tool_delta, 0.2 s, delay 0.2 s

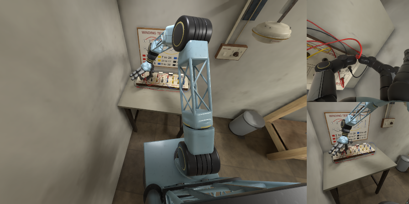R -92 666 752, -34 91 -21, -84 -40 -37, 3, tips 0 -15 158, 30 126 155, 0 11 161, -30 121 160. Base. Camera 786, 0 81 59, 100 0 0

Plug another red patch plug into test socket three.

R495494470505540431497t500515490i500500500m500477484r500500500 B500500500
